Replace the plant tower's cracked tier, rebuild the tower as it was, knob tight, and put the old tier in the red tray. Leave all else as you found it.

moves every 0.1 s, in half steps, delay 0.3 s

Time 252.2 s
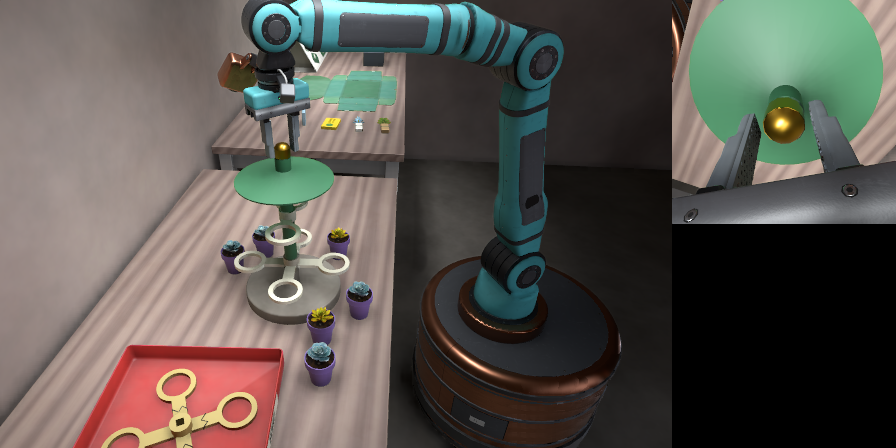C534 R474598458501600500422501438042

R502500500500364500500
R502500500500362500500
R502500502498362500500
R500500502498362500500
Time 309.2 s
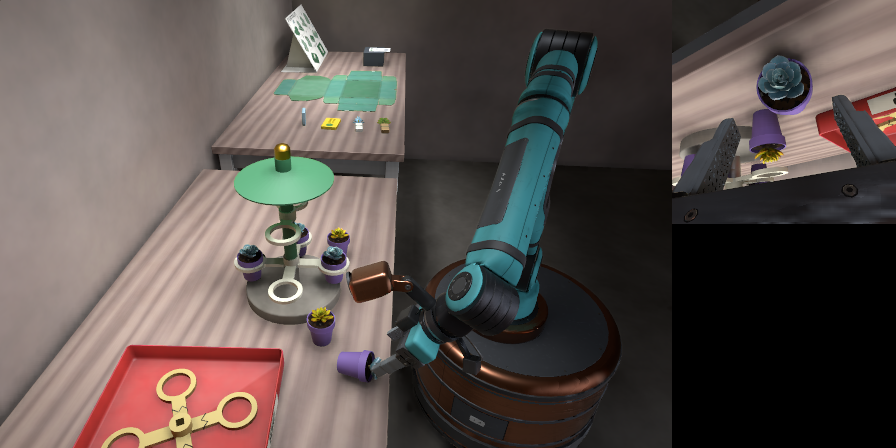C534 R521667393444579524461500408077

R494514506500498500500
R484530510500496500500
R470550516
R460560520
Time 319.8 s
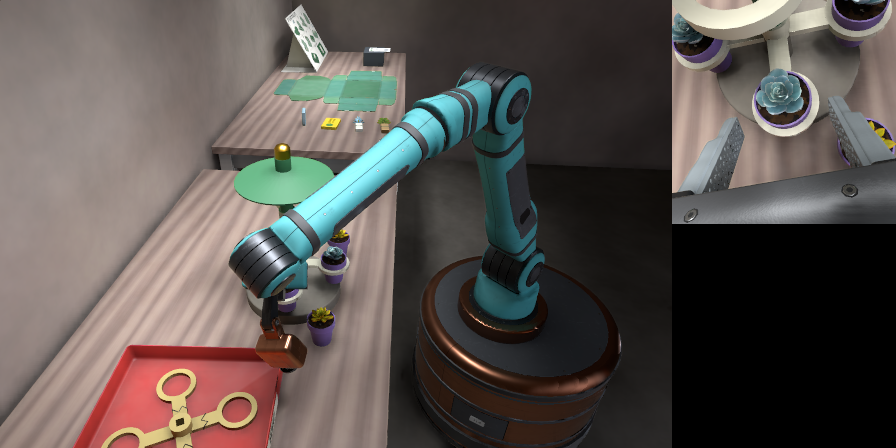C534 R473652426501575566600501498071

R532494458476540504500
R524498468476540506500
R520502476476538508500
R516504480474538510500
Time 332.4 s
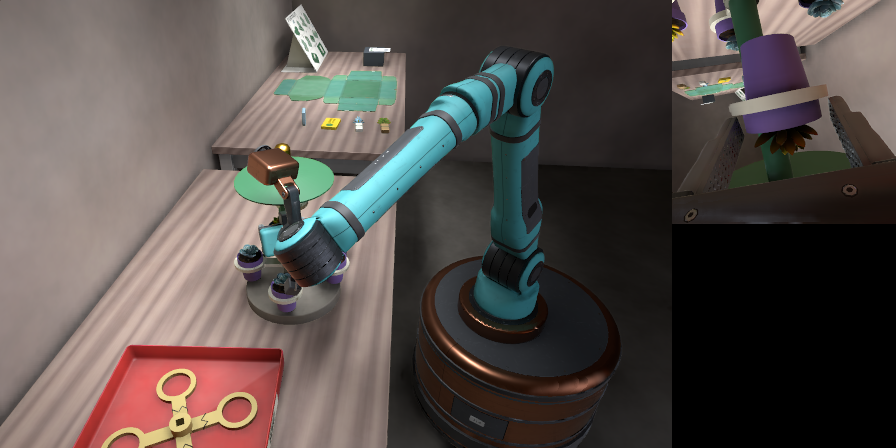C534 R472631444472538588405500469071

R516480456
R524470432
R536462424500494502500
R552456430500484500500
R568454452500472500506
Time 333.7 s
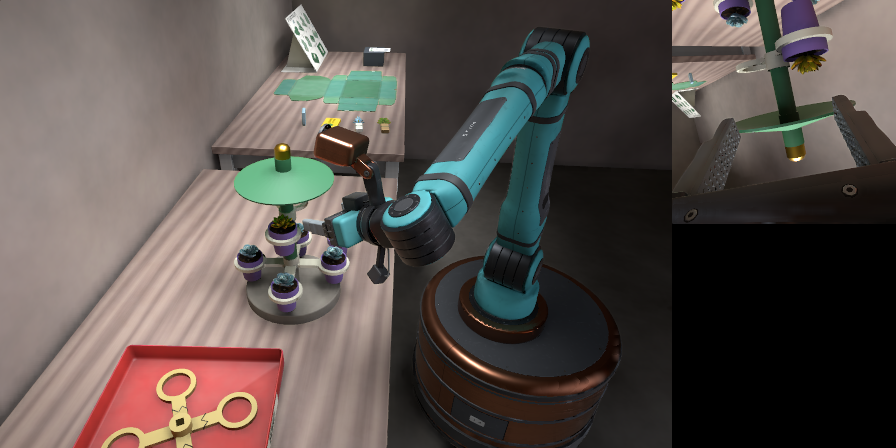C534 R496614429440537571424500435077

R547462578498452500500
R543464584498452500500
R539464590498452500500
R539464594500452500500
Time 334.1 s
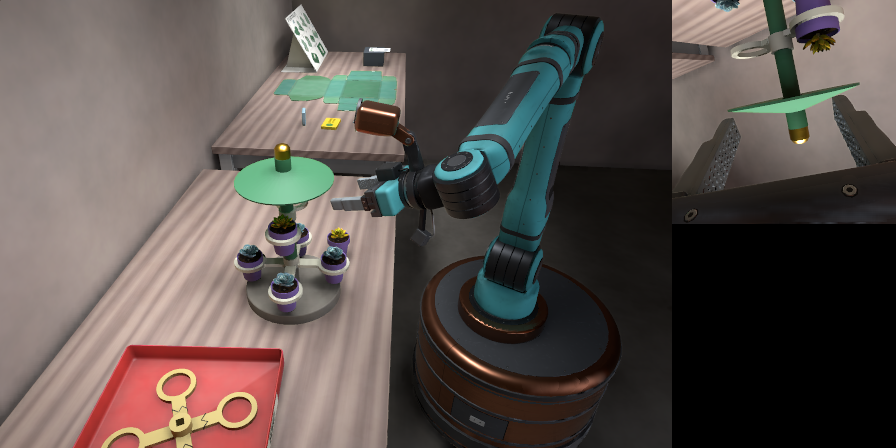C534 R506608438423537551445501416077

R537464600498452500500
R535466600498454500500
R531472596498454500500
R527478588500458500500
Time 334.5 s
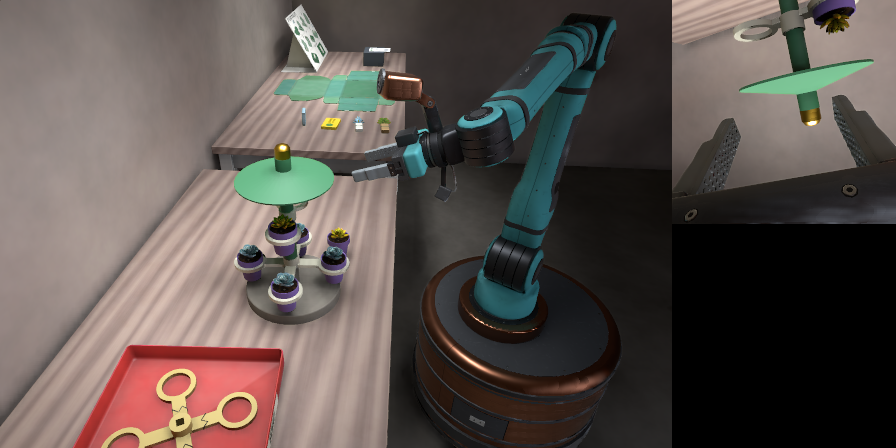C534 R513601454411537527471501404077

R522488576500462500500
R518494564500466500500
R514500554498470500500
R510500542500474500500
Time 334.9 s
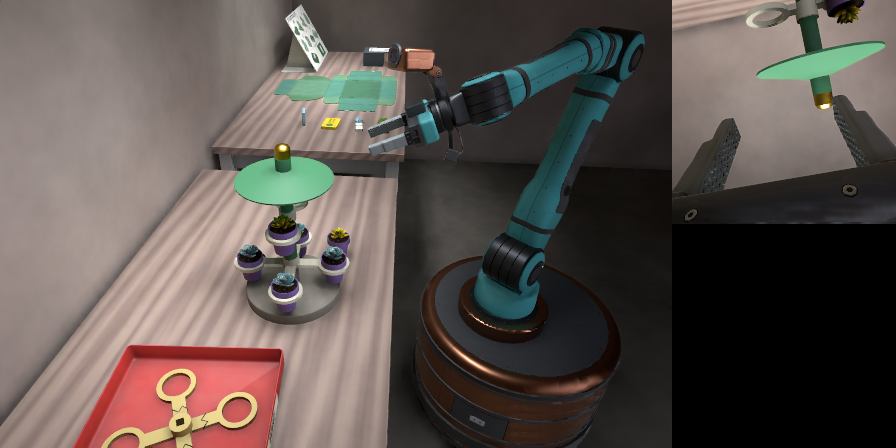C534 R518597470408538502498500400077

R508504534500478500500
R504506528500482500500
R504510528500482500500
R502510528500482500500
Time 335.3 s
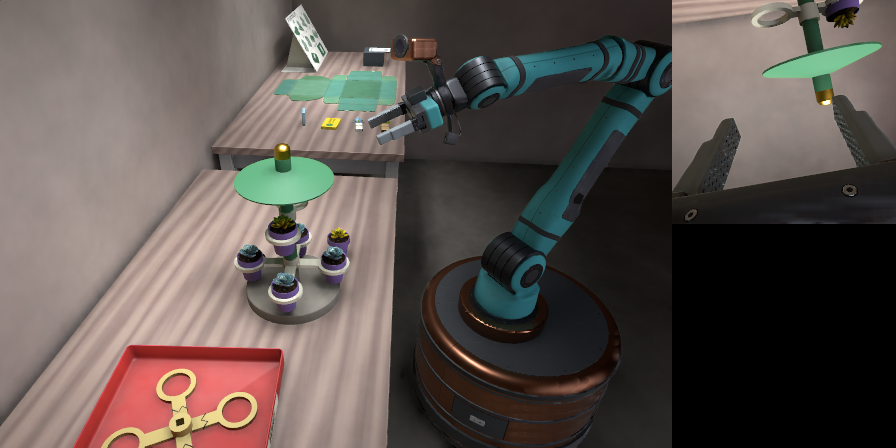C534 R520596480409538486516500401077

R502512528500482500500
R500514526500482500500
R500516526500482500500
R500518526500480500500
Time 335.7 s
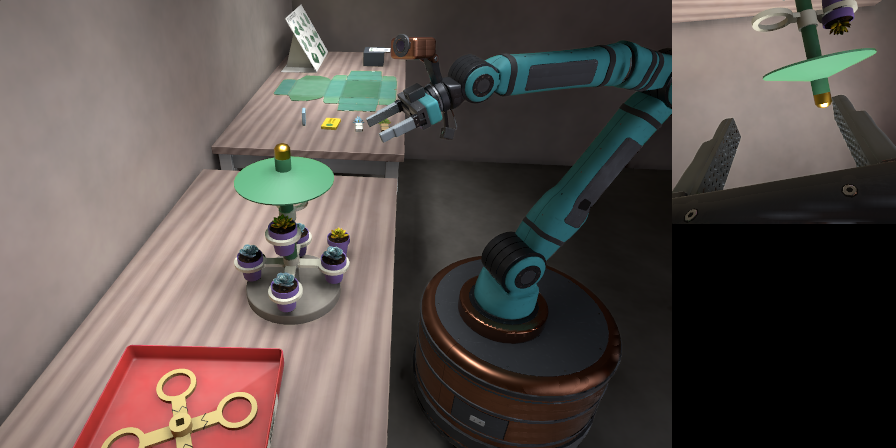C534 R521597485411538476526500404077

R498520526500478500500
R496526528500474500500
R494534532500470502500
R490546536500466502500
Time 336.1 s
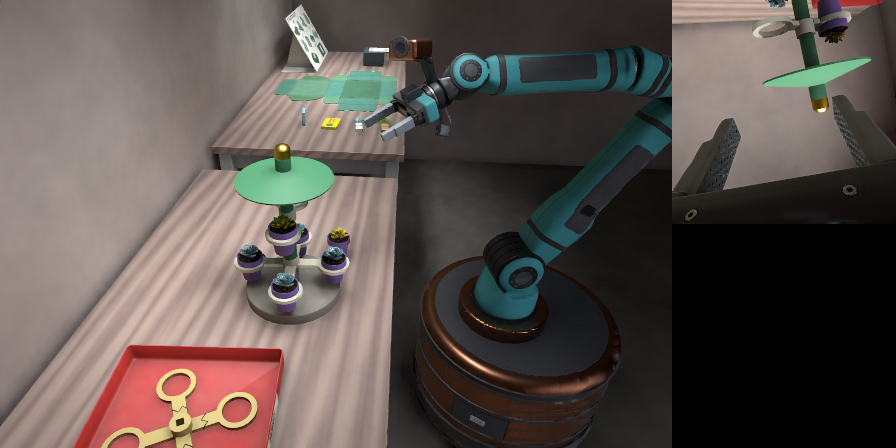C534 R521600489414538466537500407077

R486560538500460500500
R482574538500456500500
R476588536500452500500
R472600532500452500500
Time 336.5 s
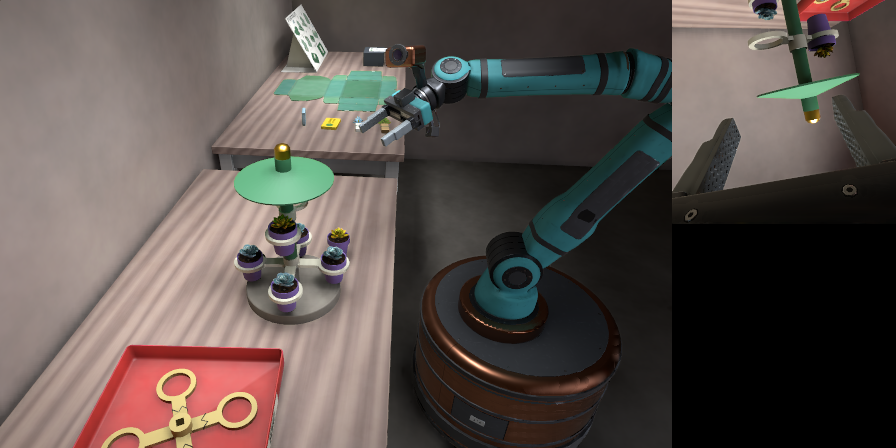C534 R520606495421538451553500415077

R468610526500452498500
R468618522500452498500
R466624520500450498500
R466626518500450498500
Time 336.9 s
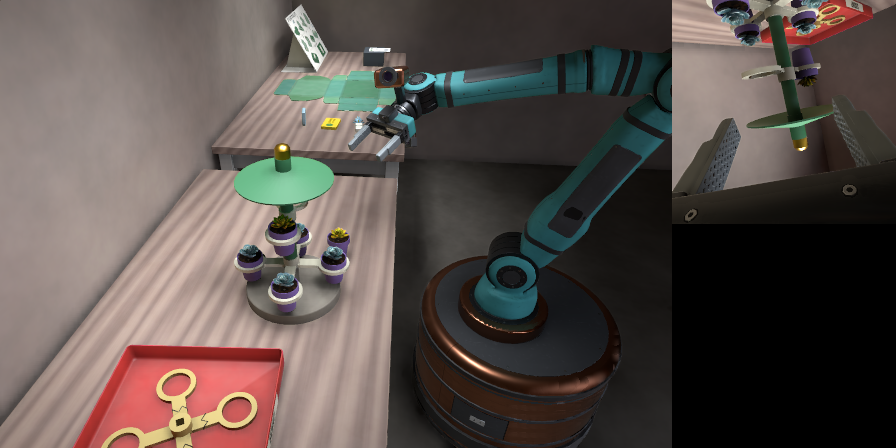C534 R516620501438537431574501433077

R466626516500450498500
R468624512500452498500
R468622508500454498500
R472610500500460498500
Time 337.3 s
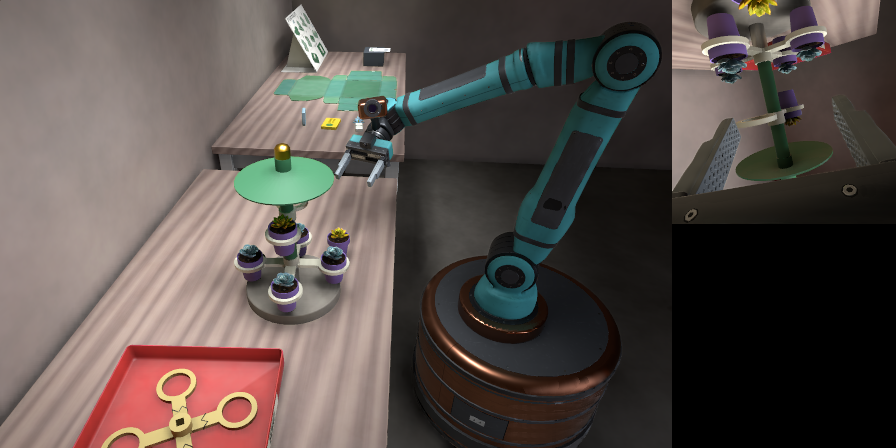C534 R509641504460537416590501457077

R478584490502470498500
R488556484502480500500
R496528488
hold
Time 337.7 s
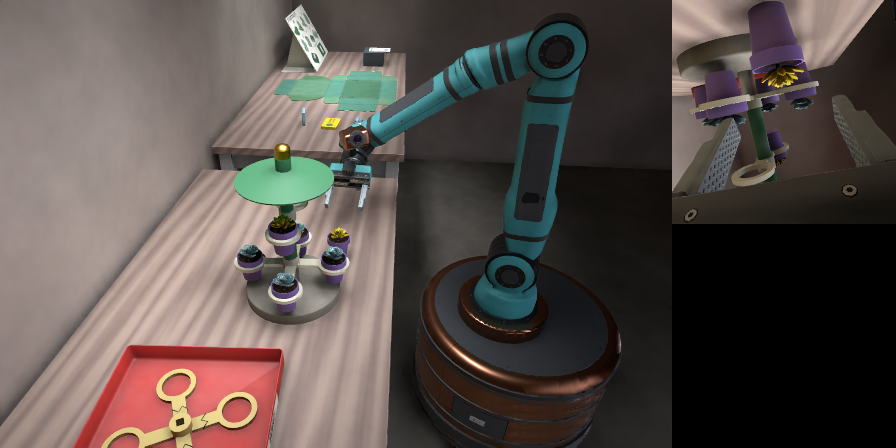C534 R504661506483537409598500482077

hold
hold
hold
hold
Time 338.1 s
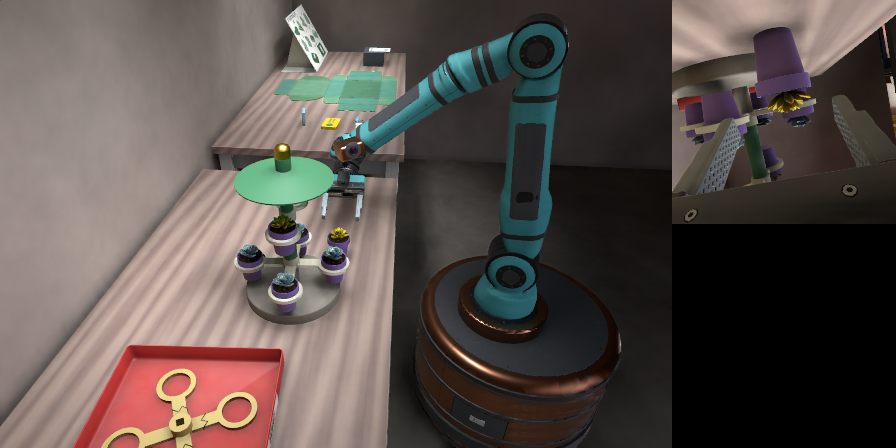C534 R502666504489538408599500488077

R502502496
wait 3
R500506484
R498514468498500500500
R496524444
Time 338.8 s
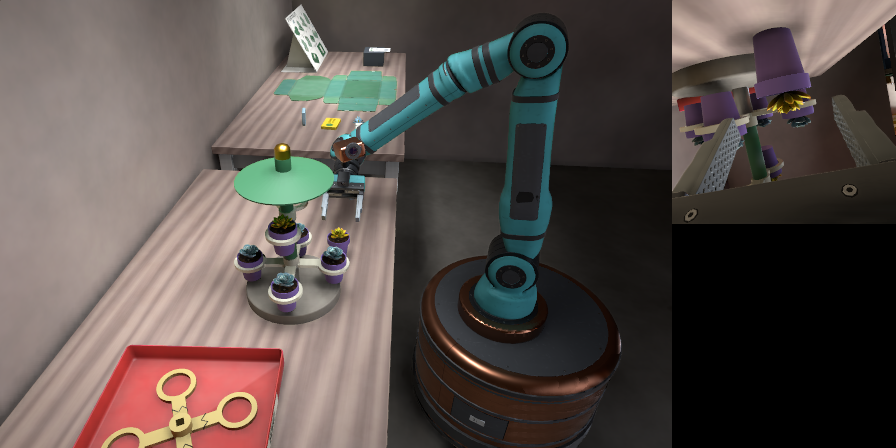C534 R502666503489538408599500488077

R494530430
R494526434
R496520450
hold
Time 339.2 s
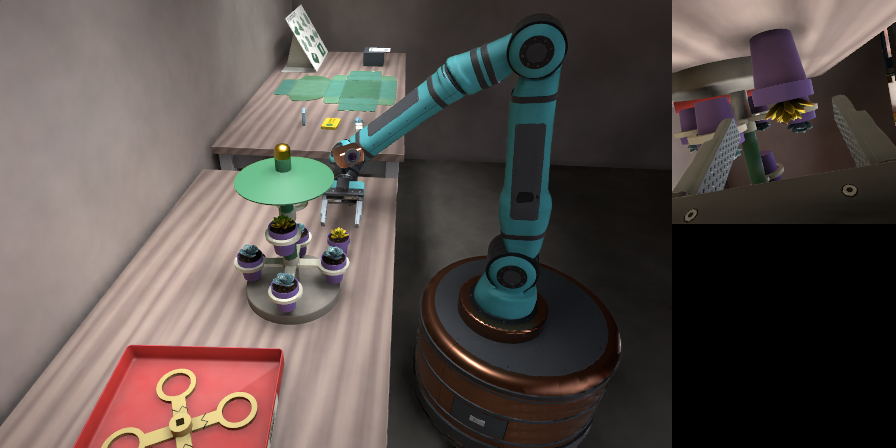C534 R502669497489537408599500488077

R500504490
hold
R502500498500500500497
R502502500500500500496
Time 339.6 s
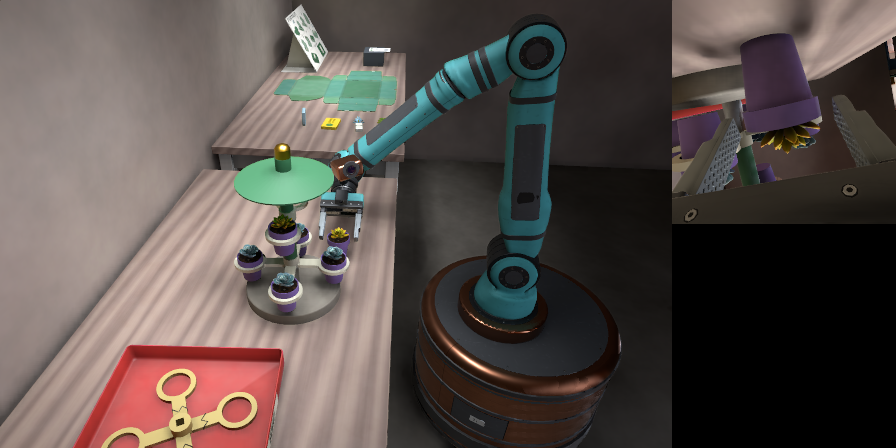C534 R501672489489537408599500488077

R502502500500500500497
hold
R502500500500500500497
hold
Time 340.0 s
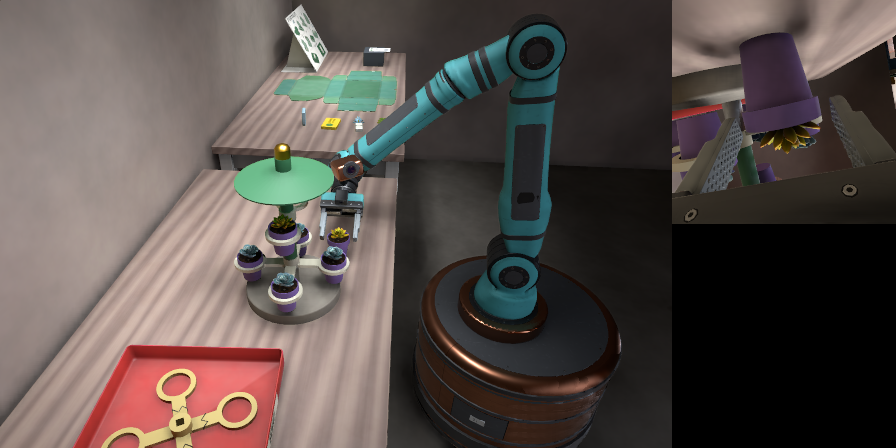C534 R501672489489537408599500488071

R502500500500500500497
hold
R502500498500500500497
hold
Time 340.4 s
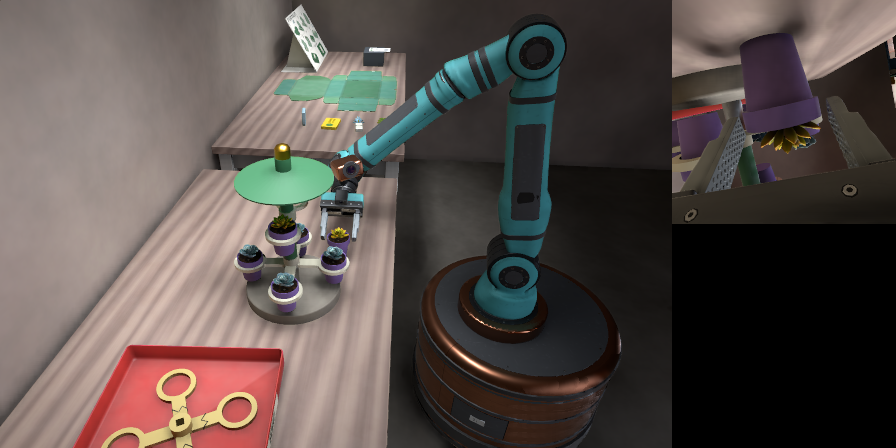C534 R501672489489537408599500488065

R502502500500500500497
R502502500
R502502500500500500497
hold
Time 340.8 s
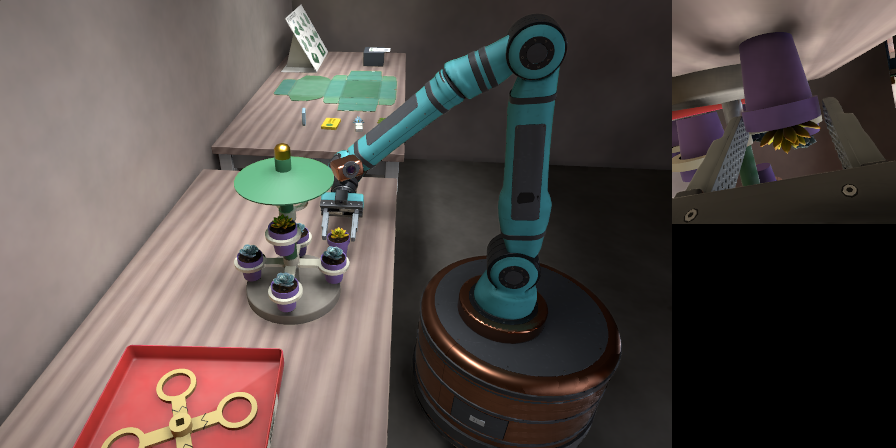C534 R501672489489537408599499488059

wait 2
R500484500
R496466500
R486438502
R474418504
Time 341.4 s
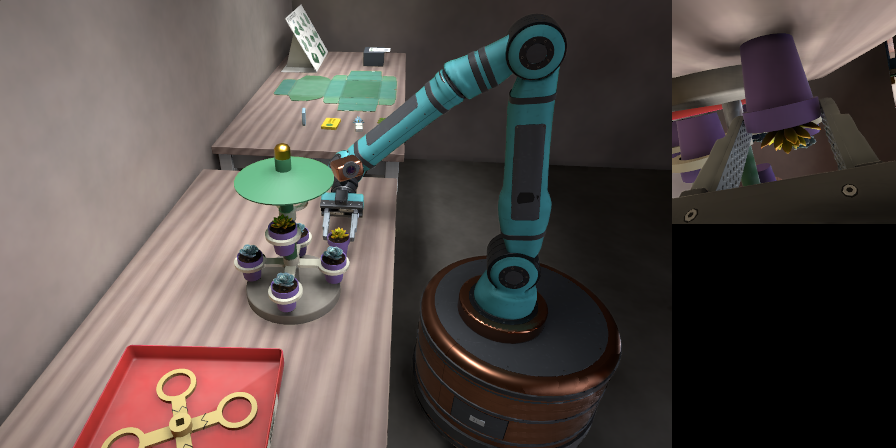C534 R501672489489537408599499488058

R458400508
R450390512
R446386514
R446386514
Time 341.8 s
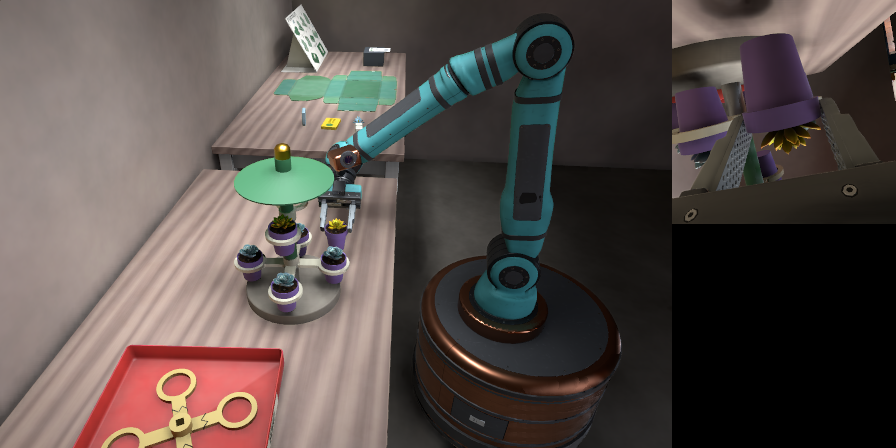C534 R499663490489537408599499488058

R448386512
R450386508
R454390502
R458400494500502502500
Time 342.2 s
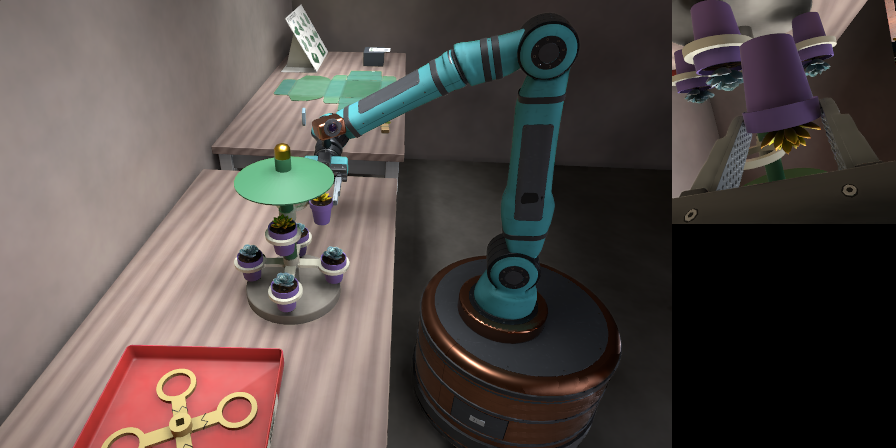C534 R489644492489537408599499488058

R468424484
R478450478
R490476482
hold
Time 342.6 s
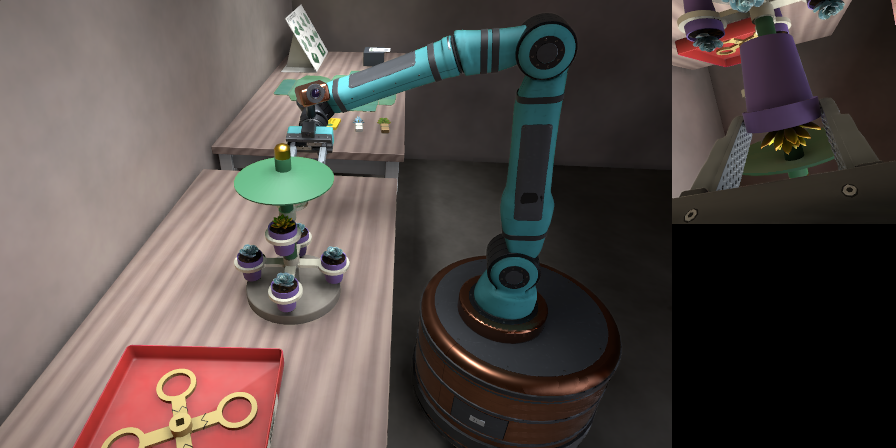C534 R481625493489538408599499488058

hold
hold
R498502478498500500500
R494500454
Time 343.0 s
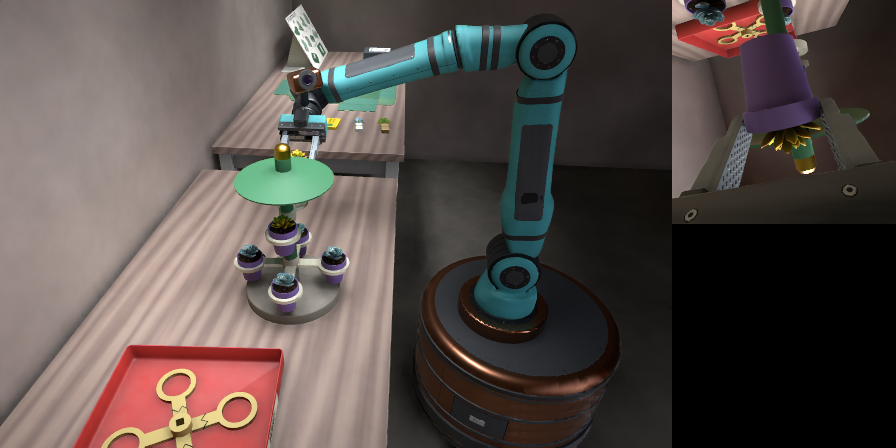C534 R478618490488538408599500487058

R492500438
R494498440496500500500
R496496454484500502500
R498494466470500504500
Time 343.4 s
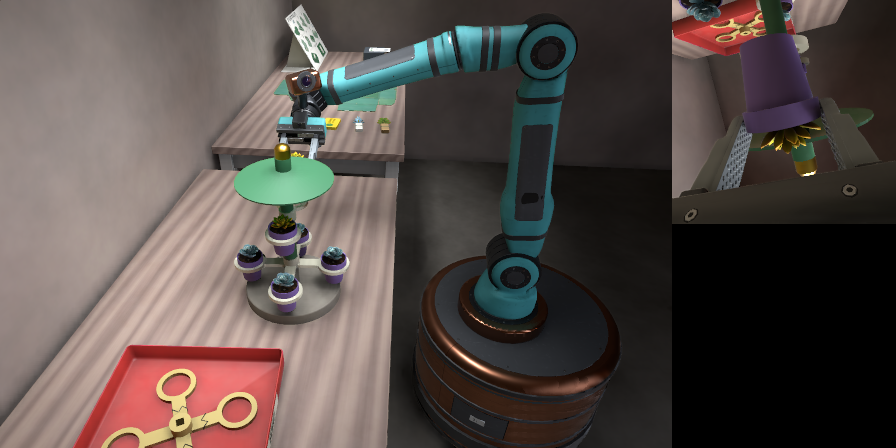C534 R477618485489537408599499487058

R498494478462500506500
R500494486462500506500
R500498490474500504500
R502506492
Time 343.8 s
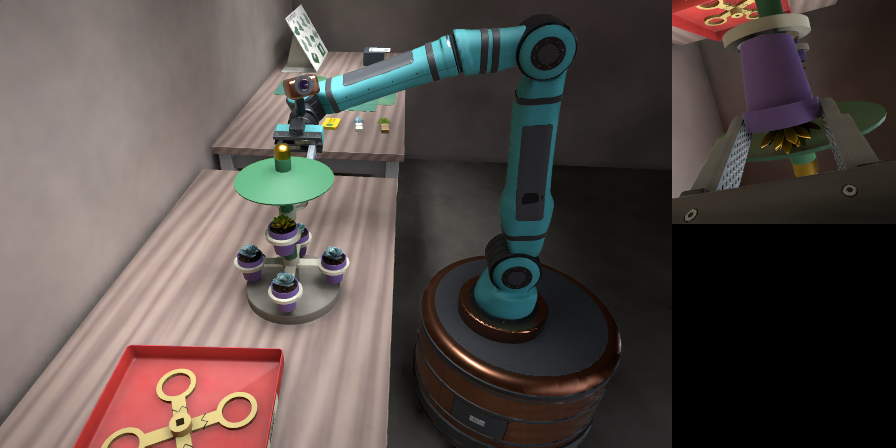C534 R476617477488527404599499488058

R502516490502500500500
R502528488510500498500
R500540486518500498500
R500546484524500496500
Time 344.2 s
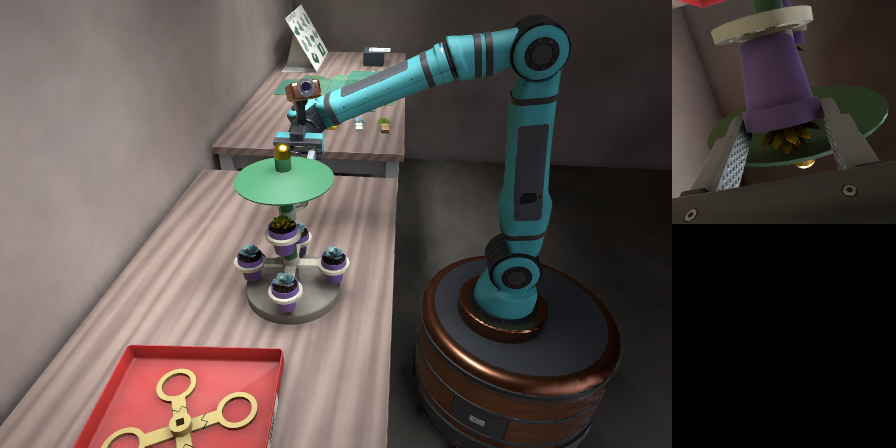C534 R475618475488513402599500488058

R500548484526500496500
R502544486526500496500
R502536492522500498500
R502526496518500498500
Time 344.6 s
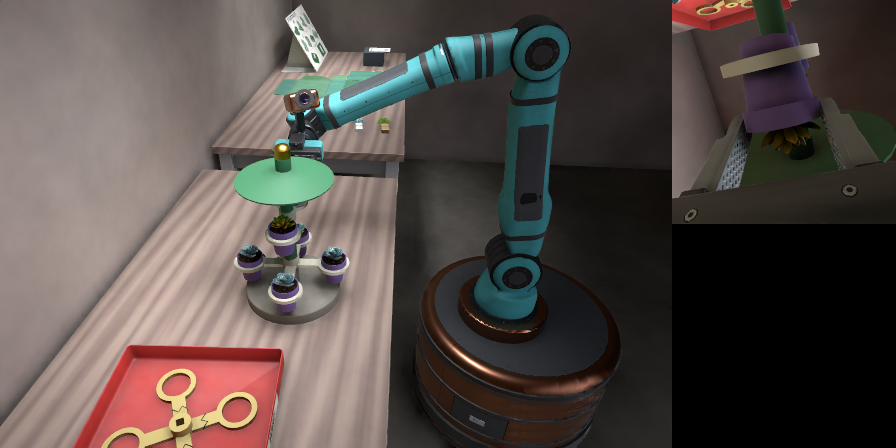C534 R475624473488523403599499488058

hold
hold
R502502500
hold
